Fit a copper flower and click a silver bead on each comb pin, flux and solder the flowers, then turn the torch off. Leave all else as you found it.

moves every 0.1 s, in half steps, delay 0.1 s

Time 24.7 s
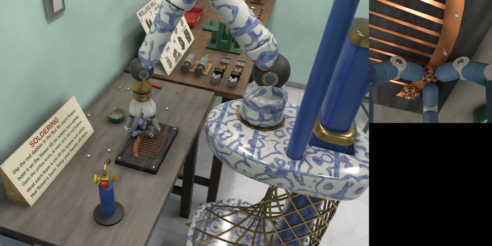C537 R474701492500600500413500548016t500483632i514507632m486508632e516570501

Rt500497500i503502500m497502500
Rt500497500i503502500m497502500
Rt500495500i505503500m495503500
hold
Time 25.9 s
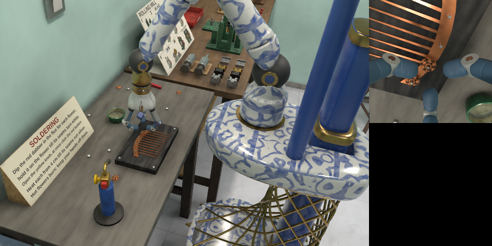C537 R472690488500600501410500544032t500476632i521512633m480512632e522565499

R465514407500470500500e460528473
R464524403498468501500
R465526401498470501500
R465526401498470501500
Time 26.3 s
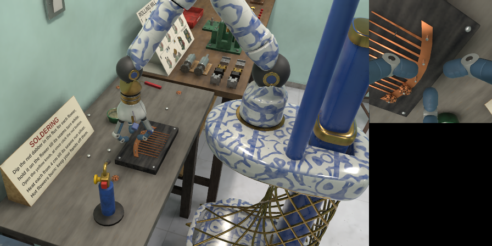C537 R465693469500600501403500523032t500476632i521512633m480512632e513572492

R465526404498468501500
R467524410498470501500
R475520425498476501500
R481514443498482501500
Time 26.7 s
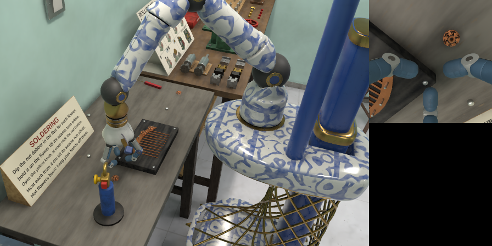C537 R458697451500600500400500504032t500476632i521512633m480512632e507579484

R489508468498490501500
R495502488
hold
hold
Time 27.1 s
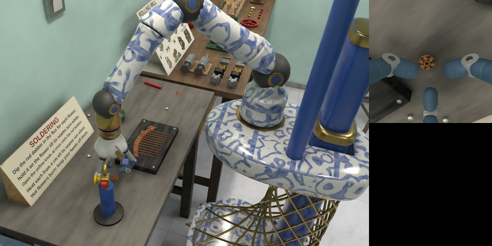C537 R456700443500600500400500495032t500476632i521512633m480512632e504583480

R500500500500500500500
R500502500
R503512503
R504524507
